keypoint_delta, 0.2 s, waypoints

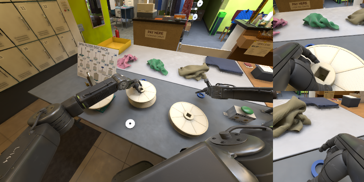R 474 483 461, -23 82 53, 91 0 40, 50, tips 13 -4 105, 13 82 105, 5 36 62, -9 34 55, -18 33 50. L 29 446 444, 57 82 -6, -11 0 -99, 31, tips 12 -9 105, 13 -70 105, 5 -36 55, -8 -33 51, -18 -34 45. Base. Head -21 46. Camera 540, 0 72 69, 100 0 0

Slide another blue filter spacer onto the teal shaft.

R525509473513500509508500496t500500500i500499500m500500500r500500500l501500500 L465442490506500526497500498t501482497i502518498m500500499r500500499l500500499 B500500500
